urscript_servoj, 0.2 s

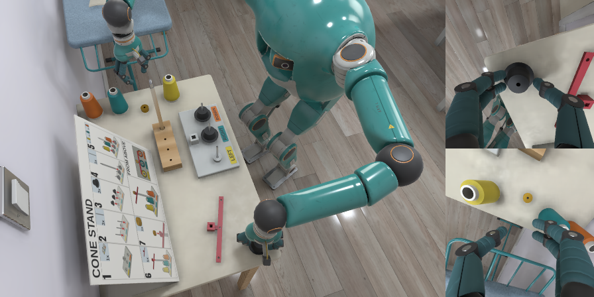R joints 117 74 -77 98 101 -91 43, 541 -236 131, 0 1 -100, 99 12 0, 41, tips 0 -30 145, 12 29 146, -12 29 146. L joints 103 86 -82 87 -81 77 -15, 549 410 26, -1 0 -100, 78 -63 -1, 44, tips 0 31 146, 12 -30 146, -12 -30 146. Torso joints 352. Base. Camera 784 523 964, -31 -38 -87, -79 61 2
servoj([2.0483, 1.2929, -1.3365, 1.7046, 1.7707, -1.5876, 0.7588]) # right
rq_move(171) # right
set_thumb([0.000, -0.030, 0.145]) # right
set_index([0.012, 0.029, 0.146]) # right
set_middle([-0.012, 0.029, 0.146]) # right
servoj([1.7986, 1.5029, -1.4367, 1.5222, -1.4153, 1.3479, -0.2553]) # left
rq_move(165) # left
set_thumb([0.000, 0.031, 0.146]) # left
set_index([0.012, -0.030, 0.146]) # left
set_middle([-0.012, -0.030, 0.146]) # left
set_torso([0.352])
set_base([0.000, 0.000, 0.0000])

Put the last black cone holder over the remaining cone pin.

rq_move(172) # right
set_index([0.012, 0.028, 0.146]) # right
servoj([1.7962, 1.5016, -1.4367, 1.5217, -1.4168, 1.3442, -0.2545]) # left
rq_move(160) # left
set_thumb([0.000, 0.033, 0.146]) # left
set_index([0.012, -0.031, 0.146]) # left
set_middle([-0.012, -0.031, 0.146]) # left
set_base([0.000, 0.000, -0.0001])
